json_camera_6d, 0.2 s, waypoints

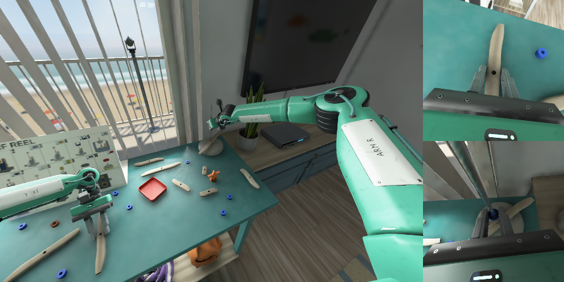R 0 -82 825, -40 18 90, 85 -31 43, 19. L -405 335 514, 34 94 -9, -87 28 -40, 29. Base. Head -7 36. Camera 600, 1 -80 -60
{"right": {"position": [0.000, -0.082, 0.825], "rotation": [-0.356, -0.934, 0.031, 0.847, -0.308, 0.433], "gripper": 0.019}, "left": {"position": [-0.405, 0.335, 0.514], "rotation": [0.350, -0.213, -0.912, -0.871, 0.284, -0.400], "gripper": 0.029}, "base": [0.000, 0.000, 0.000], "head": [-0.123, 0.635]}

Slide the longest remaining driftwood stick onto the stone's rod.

{"right": {"position": [0.000, -0.041, 0.856], "rotation": [-0.355, -0.934, 0.028, 0.847, -0.309, 0.432], "gripper": 0.000}, "left": {"position": [-0.405, 0.335, 0.514], "rotation": [0.350, -0.212, -0.912, -0.871, 0.284, -0.401], "gripper": 0.000}, "base": [0.000, 0.000, 0.000], "head": [-0.123, 0.635]}
